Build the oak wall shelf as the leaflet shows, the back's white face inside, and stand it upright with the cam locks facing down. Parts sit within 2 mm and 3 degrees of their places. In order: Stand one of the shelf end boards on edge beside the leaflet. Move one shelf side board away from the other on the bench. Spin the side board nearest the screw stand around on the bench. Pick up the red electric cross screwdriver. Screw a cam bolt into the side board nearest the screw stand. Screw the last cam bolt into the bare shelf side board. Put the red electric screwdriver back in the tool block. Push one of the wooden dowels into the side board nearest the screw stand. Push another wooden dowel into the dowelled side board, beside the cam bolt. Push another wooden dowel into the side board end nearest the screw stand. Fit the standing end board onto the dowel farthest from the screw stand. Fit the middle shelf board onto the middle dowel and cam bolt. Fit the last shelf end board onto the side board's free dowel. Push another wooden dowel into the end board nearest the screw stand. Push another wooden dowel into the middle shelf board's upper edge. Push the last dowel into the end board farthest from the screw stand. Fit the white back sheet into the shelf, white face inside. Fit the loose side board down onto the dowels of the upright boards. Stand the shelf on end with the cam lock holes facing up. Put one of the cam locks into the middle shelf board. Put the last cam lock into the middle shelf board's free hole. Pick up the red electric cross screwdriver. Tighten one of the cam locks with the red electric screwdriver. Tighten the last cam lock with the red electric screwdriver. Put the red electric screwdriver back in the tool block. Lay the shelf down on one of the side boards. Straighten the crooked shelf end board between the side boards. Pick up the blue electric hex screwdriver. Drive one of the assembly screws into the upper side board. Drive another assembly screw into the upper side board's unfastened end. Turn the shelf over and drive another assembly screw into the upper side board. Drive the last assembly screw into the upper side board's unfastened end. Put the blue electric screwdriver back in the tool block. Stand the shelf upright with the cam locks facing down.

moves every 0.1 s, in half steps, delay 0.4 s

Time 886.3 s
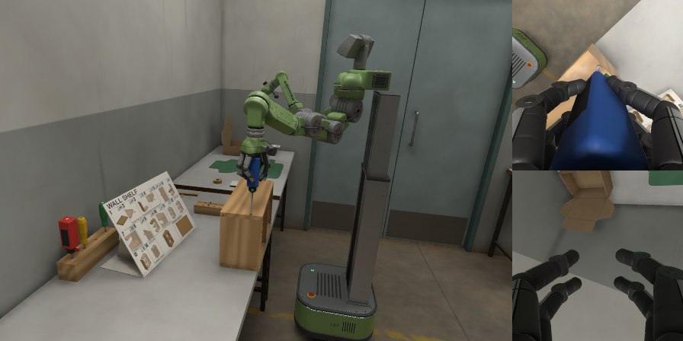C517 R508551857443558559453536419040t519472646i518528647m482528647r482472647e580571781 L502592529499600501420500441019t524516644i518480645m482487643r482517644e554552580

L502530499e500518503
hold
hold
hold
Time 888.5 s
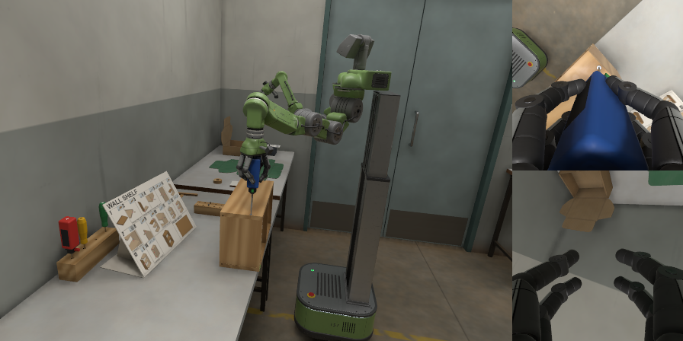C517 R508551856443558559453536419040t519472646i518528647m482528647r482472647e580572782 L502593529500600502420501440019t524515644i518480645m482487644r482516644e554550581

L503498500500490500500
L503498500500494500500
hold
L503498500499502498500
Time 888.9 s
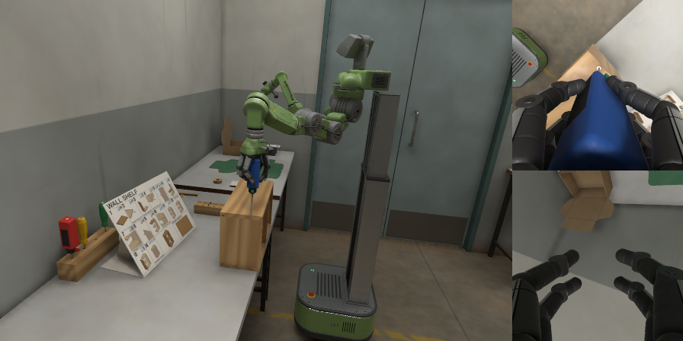C517 R508551856443558559453536419040t519472646i518528647m482528647r482472647e580571782 L502593529500600502421501439019t524515644i518480645m482487644r482516644e555550581

hold
hold
R509514472494508499500 L504486502
R513528443490518498500 L504474502
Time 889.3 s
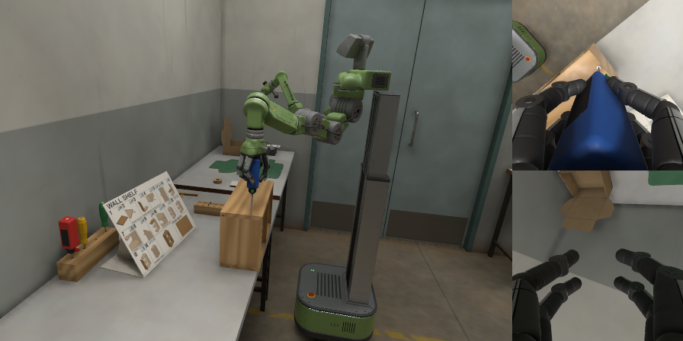C517 R508551856443558559453536419040t519472646i518528647m482528647r482472647e580571782 L502593529500600502424501435019t523516644i518481645m482486644r482516644e555550581

R518534426491522495500 L503462500m500542468r500456469
R522532425492522494500 L504466502
R519526438495516494500 L504478502
R515522452497512493500
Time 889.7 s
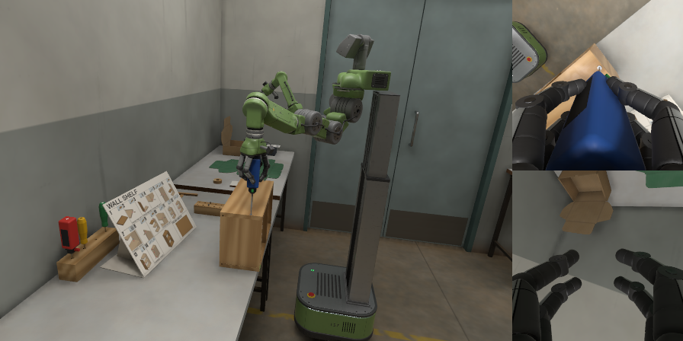C517 R509553852446559560450535421040t519472646i518528647m482528647r482472647e580572780 L502592529500600502424501435019t523516644i518480645m482486644r482516644e555549581

R518526446499512493500 L504496505
R521532434501514492500
R522528438502514493500
R518522449503512495500
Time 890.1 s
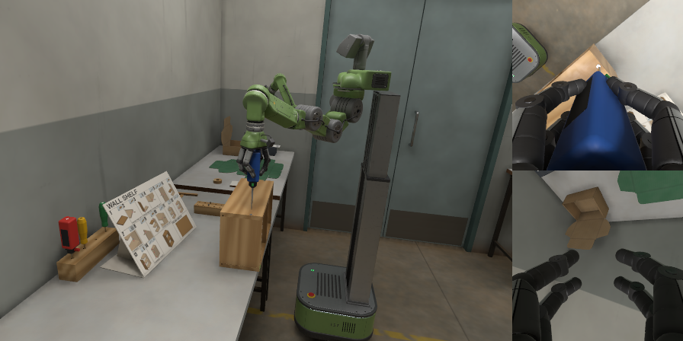C517 R512559837457564564441534427040t519472646i518528647m482528647r482472647e579578770 L502587528500600502424501435019t522516644i518480645m482486644r482516644e554544581

R518526446505510493500
R521532437509512492500
R522540423512514493500
R523546411513512494500
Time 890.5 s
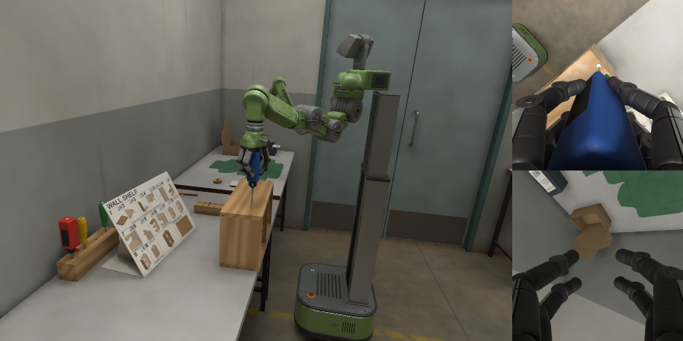C517 R516565825466565569436538433040t519472646i518528647m482528647r482472647e580584760 L502587529500600502424501435019t522516644i518480645m482486644r482516644e554544581

R521546411515510496500
R518546421514508499500
R513538440513504500500
R510532456508502501500
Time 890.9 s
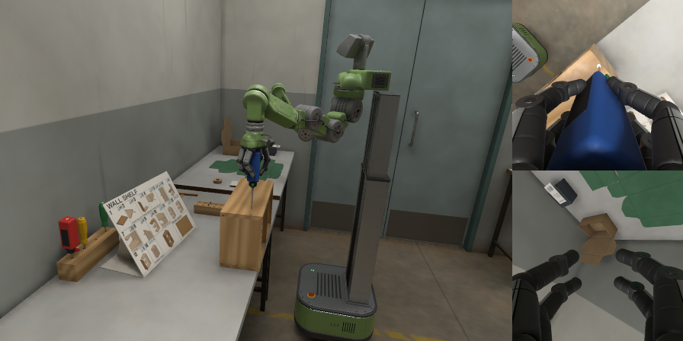C517 R520571812475561575433545441040t519472646i518528647m482528647r482472647e583592749 L502587529500600502424501435019t522516644i518480645m482486644r482516644e554544581

R508536450510500502500
R507548435511498504500 Lt496469481i499547468m499542468r499456469
R506550431512498506500
R505544439512498506500
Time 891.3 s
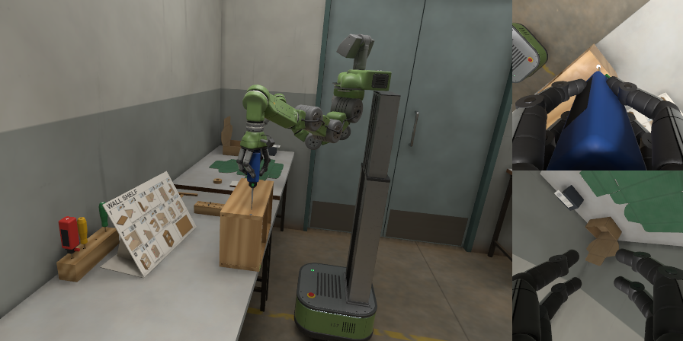C517 R524581794479552583431552450040t519472646i518528647m482528647r482472647e591601737 L502587528500600502424501435019t522516644i518480645m482486644r482516644e554544581

R505526465
R502510490501498502500 Li499547467m499542467r499456469
hold
hold
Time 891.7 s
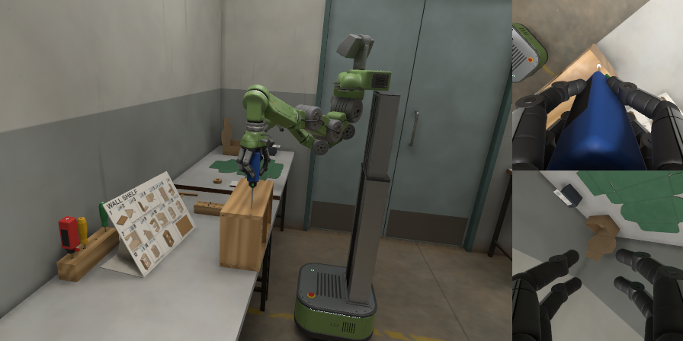C517 R525590781477544587429554454040t519472646i518528647m482528647r482472647e600607732 L502587529500600502424501435019t523516644i518480645m482486644r482516644e554544581

Li499547468m499542467r499456469
R504498502
R505498503 Li499547468m499542467r499456469
R505500506 Li499547468m499542467r499456469
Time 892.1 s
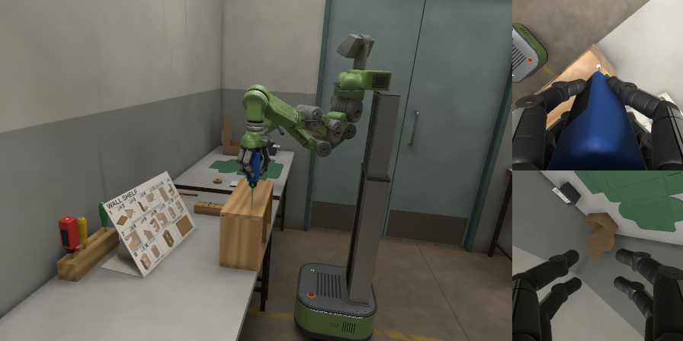C517 R524592777475542587429554454040t519472646i518528647m482528647r482472647e604609730 L502587529500600502424501435019t523516644i518481645m482486644r482516644e554544581

Li499547468m499542467r499456469
L505496503i499547468m499542467r499456469
Li499547468m499542467r499456469
Li499547468m499542467r499456469
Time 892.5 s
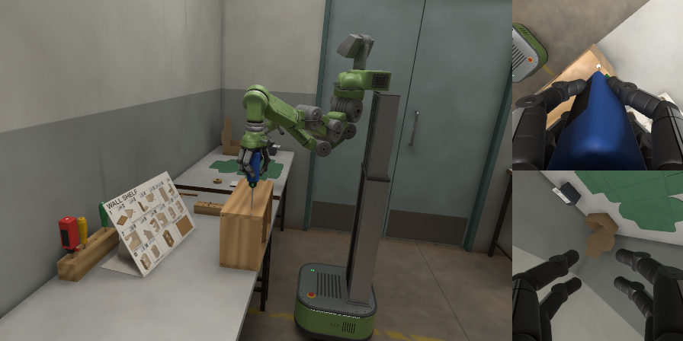C517 R525592778476542587429554454040t519472646i518528647m482528647r482472647e604609730 L502587528500600502424501435019t523516644i518480645m482486644r482516644e554544581

Li499547468m499542467r499456469 B500501500
Li499547468m499542467r499456469 B498505503
Li498547468m499542467r498456469 B495511506
Li498547468m498542467r498456469 B492519510
Li498547468m498542467r498456469 B490526514
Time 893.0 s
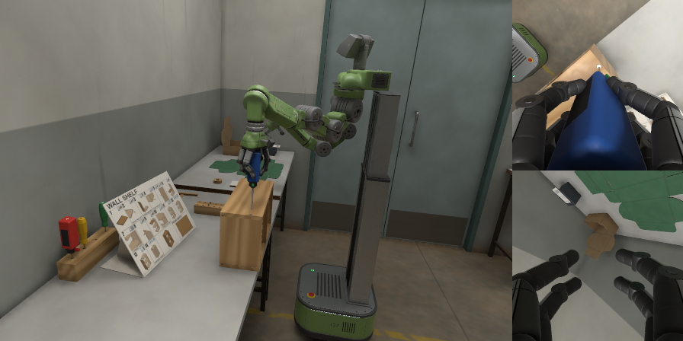C517 R525592778476542587429554454040t519472646i518528647m482528647r482472647e604609731 L502587529500600502424501435019t523516644i518480645m482486644r482516644e555544581

Li498547468m498543467r498456469 B487533518
Li498547468m498543467r498456469 B485539521
Li498547468m498543467r498456469 B483544524
Li498547468m498542467r498456469 B481548527
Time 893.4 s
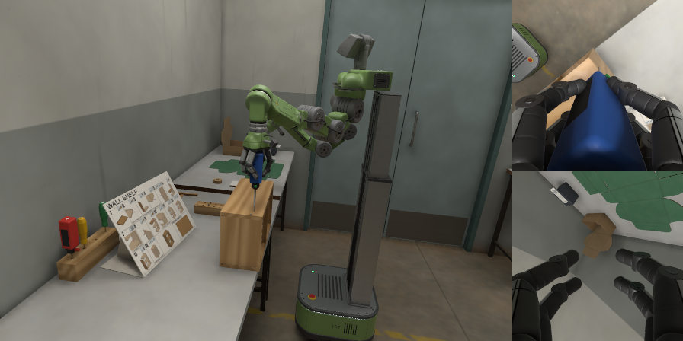C517 R524593773474543587430554453040t519472646i518528647m482528647r482472647e604609725 L505587523500600501425501434019t523516644i518480645m482486644r482516644e557545575

Li498547468m498542467r498456469 B479551529
Li498547468m498543467r498456469 B478553530
Li498547468m498543467r498456469 B477555531
Li498547468m498543467r498456469 B476557531
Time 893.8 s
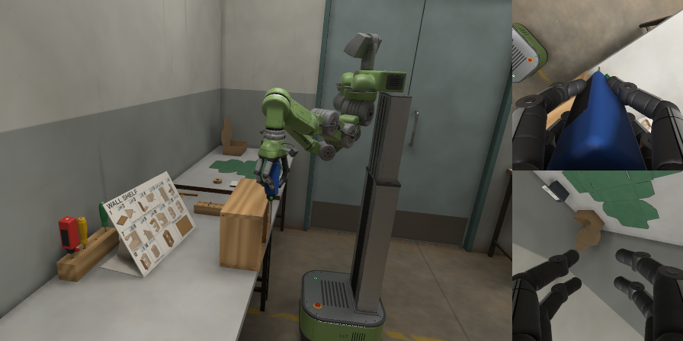C517 R522592748469542585433554449040t519472646i518528647m482528647r482472647e605609706 L519587497500600502429501429019t523516644i518481645m482486644r482516644e567545553

Li498547468m498543467r498456469 B477557531
Li498547468m498543466r498456469 B477556531
Li498547468m498543466r498456469 B478553530
R502500506 Li498547468m498542467r498456469 B479551528
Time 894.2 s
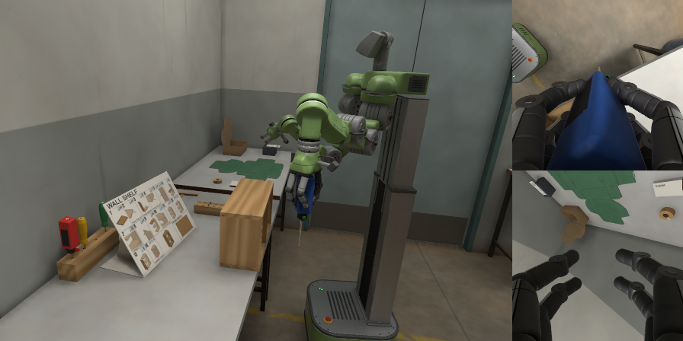C517 R521592713461542582438554443040t519472646i518528647m482528647r482472647e608609679 L541587463500600502436501423019t523516644i518481645m482486644r482516644e584544523

Li498547468m498542467r498456469 B481547526
Li498547468m498543466r498457469 B483542523
Li498547468m498543466r498457469 B485537520
Li498547468m498543466r498456469 B488531517
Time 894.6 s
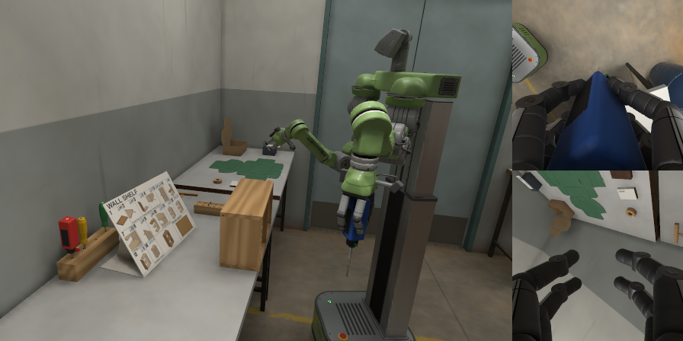C517 R525592676454542578443554438040t519472646i518528647m482528647r482472647e613609651 L567588429500600502443502418019t523516644i518481645m482486644r482516644e604544494

Li498547468m498542467r498456469 B491525514
Li498547468m498542466r498456469 B493518510
Li498547468m498543466r498457469 B496510506
Li498547468m498543466r498457469
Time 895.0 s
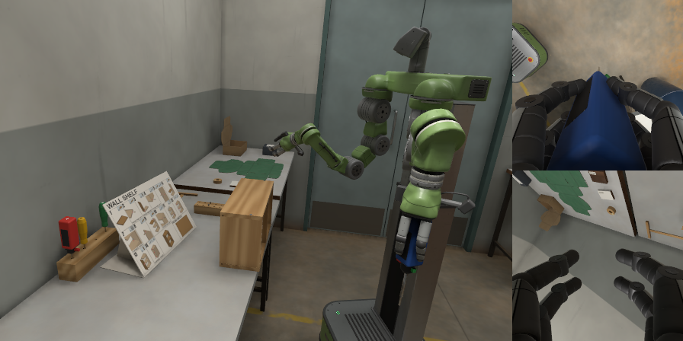C517 R530592649449542575448554434040t519472646i518528647m482528647r482472647e620609630 L589587405499600502449501414019t523516644i518481645m482486644r482516644e621544473

Li498547468m498543466r498457469
Li498547468m498542466r498457469
Li498547468m498542466r498457469
Li498547468m498543466r498457469
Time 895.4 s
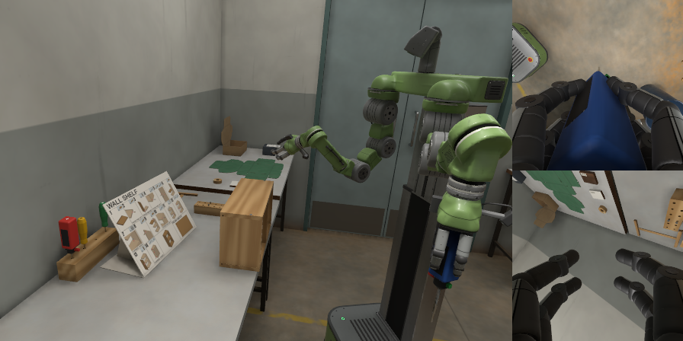C517 R532592636446542573450554432040t519472646i518528647m482528647r482472647e623609621 L600588395499600502452502412019t523516644i518481645m482486644r482516644e630544464

Li497547468m498543466r497457469
Li497547468m498543466r497457469
Li497547468m498543466r497457469
Li497547468m498543466r497457469
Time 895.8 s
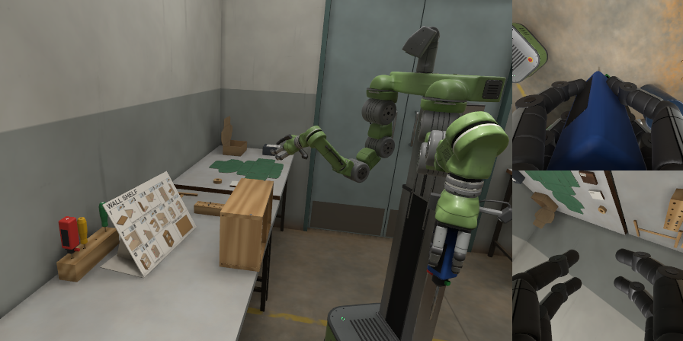C517 R531593638446542573450554432040t519472646i518528647m482528647r482472647e623609621 L599587397500600501452501412019t523516644i518481645m482486644r482516644e630544464

Li497547468m497543466r497457469
R505504496501500502500 Li497547468m497543466r497457469
R511518473502496506500 Lt497469481i497547468m497543466r497457469
R517532455505494509500 Li497547468m497543466r497457469
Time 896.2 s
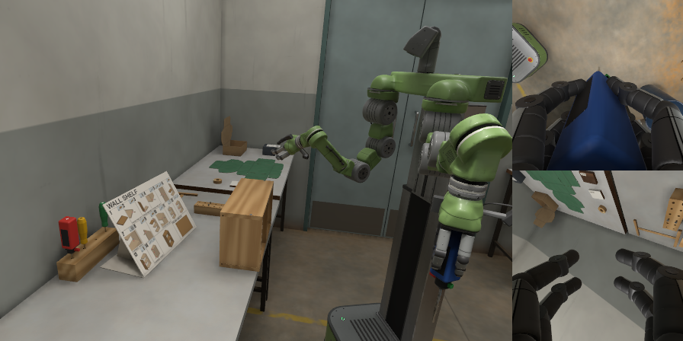C517 R532592637446542573450554432040t519472646i518528647m482528647r482472647e623609621 L600587395499600502452501412019t523516644i518481645m482486644r482516644e630544463

R520536455503494510500 Li497547468m497543466r497457469
R517534461503492510500 Li497547468m497543466r497456469
R516538459503490510500 Lt496469482i497547468m497543466r497456469
R516546453502488512500 Li497547468m497543466r497456469
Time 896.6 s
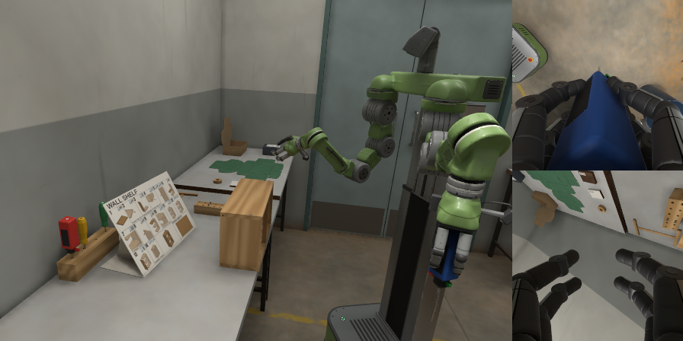C517 R533594634445541573450554432040t519472646i518528647m482528647r482472647e624610621 L599587396500600502452501412019t523516644i518481645m482486644r482516644e630545463

R519556441501484514500 Li497547468m497543465r497456469
R521564431501480517500 Li497547468m497543465r497456469
R522568428500478518500 Li497547468m497543465r497456469
R518562436497478515500 Li497547468m497543465r497456469
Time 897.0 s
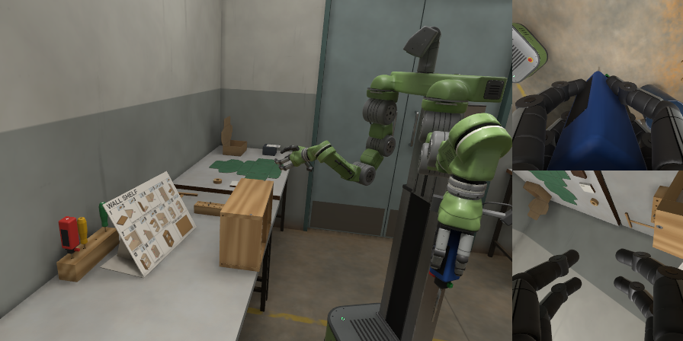C517 R536602624438534571450552431040t519472646i518528647m482528647r482472647e631613622 L600587396500600502452501412019t523516644i518481645m482486644r482516644e630544463

R511548453496482511500 Li497547468m497543465r497456469
R505538465495484509500 Li497547468m497543465r497456469
R504542463493484511500 Li497547468m497543465r497456469
R502552455490480513500 Li497547468m497543465r497456469
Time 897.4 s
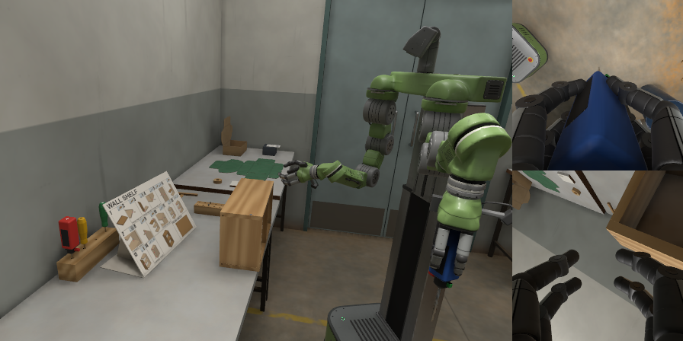C517 R540615609425525562453546425040t519472646i518528647m482528647r482472647e638617626 L599587396500600502452501412019t523516644i518481645m482486644r482516644e630545463

R496562447485476517500 Li497547468m497543465r497456469
R489568445482474520500 Li497547468m497543465r497456469
R481570445481474518500 Li497547468m497543465r497456469
R478568448480476519500 Li497547468m497543465r497456469
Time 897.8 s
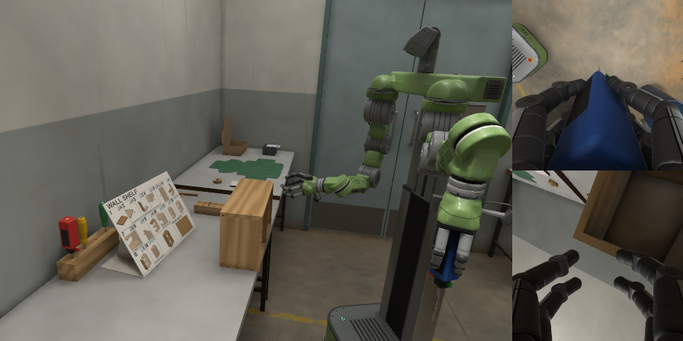C517 R541625599416520551460540418040t519472646i518528647m482528647r482472647e641619628 L599587396500600502452501412019t523516644i518481645m482486644r482516644e630544463

R475562456480482516500 Li497547468m497543465r497456469
R474552465483486514500 Li497547468m497543465r497456469
R477540475486488511500 Li497547468m497543465r497456469
R478534479486488511500 Li497547468m497543465r497456469
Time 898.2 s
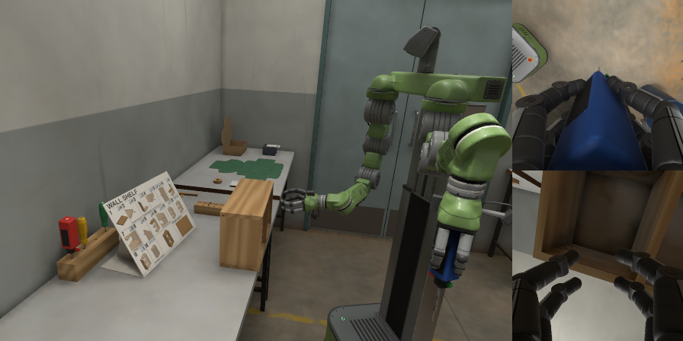C517 R538639586407513533471525408040t519472646i518528647m482528647r482472647e641621628 L600587396500600502452501412019t523516644i518481645m482486644r482516644e630545463

R472536479484490513500 Li497547468m497543465r497457469
R471536480486490511500 Li497547468m497543465r497457469
R481520490 Li497547468m497543465r497457469
Li497547468m497543465r497457469
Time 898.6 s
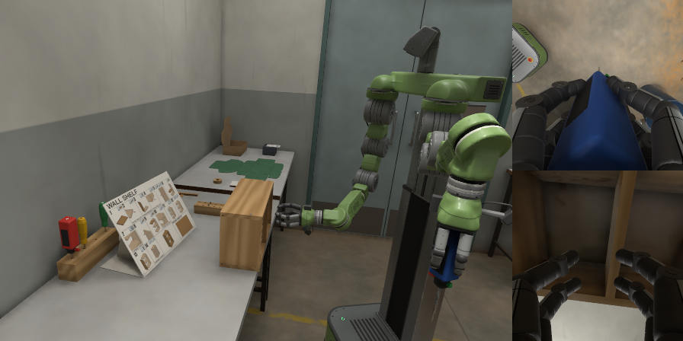C517 R532650577403506522479511403040t519472646i518528647m482528647r482472647e637622623 L599587396500600502452501412019t523516644i518481645m482486644r482516644e630545463

R503498503 Li497547468m497543465r497457469
Li497547468m497543465r497457469
R495498504497500500500 Li497547468m497543465r497457469
R471498506 Li497547468m497543465r497457469
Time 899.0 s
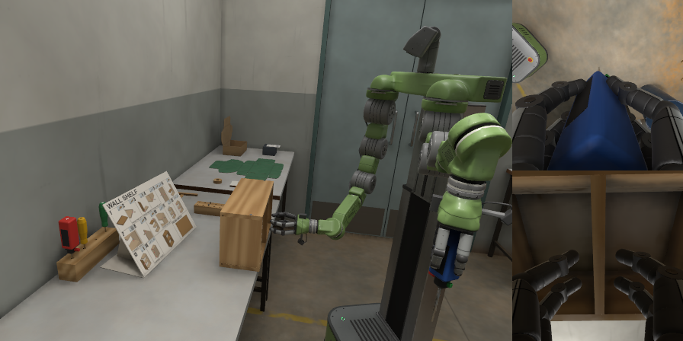C517 R527657573401500515485501401040t519472646i518528647m482528647r482472647e632622617 L599587396500600502452501412019t523516644i518481645m482486644r482516644e630545463

R449496510498500501500 Li497547468m497543465r497457469
R442496511 Li497547468m497543465r497457469
R445498511 Li497547468m497543465r497457469
R446498513 Li497547469m497543465r497457470
